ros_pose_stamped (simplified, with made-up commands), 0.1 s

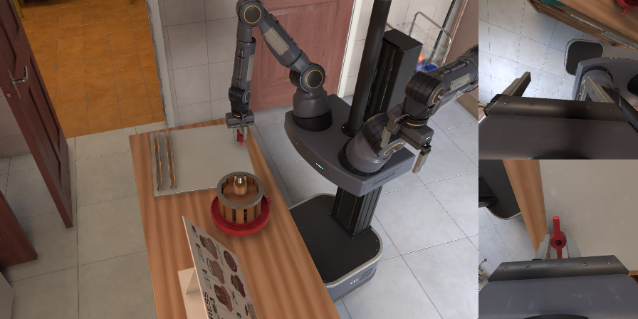R 305 -300 41, 0 0 -100, 95 -31 0, 29. L 181 359 404, 0 0 -100, 0 -100 0, 110. Base. Camera 1014 874 1233, -37 -62 -69, -85 52 0
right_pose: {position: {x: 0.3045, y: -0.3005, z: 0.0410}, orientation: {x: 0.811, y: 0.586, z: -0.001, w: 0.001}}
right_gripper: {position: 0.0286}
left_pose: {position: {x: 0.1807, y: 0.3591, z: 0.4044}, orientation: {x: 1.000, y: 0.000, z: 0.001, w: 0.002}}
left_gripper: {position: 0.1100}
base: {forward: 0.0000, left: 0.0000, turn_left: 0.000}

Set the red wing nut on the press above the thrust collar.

right_pose: {position: {x: 0.3189, y: -0.2742, z: 0.0729}, orientation: {x: 0.808, y: 0.589, z: -0.001, w: 0.000}}
right_gripper: {position: 0.0000}
left_pose: {position: {x: 0.1794, y: 0.3589, z: 0.4046}, orientation: {x: 1.000, y: 0.000, z: 0.002, w: 0.002}}
base: {forward: -0.0002, left: -0.0001, turn_left: 0.000}
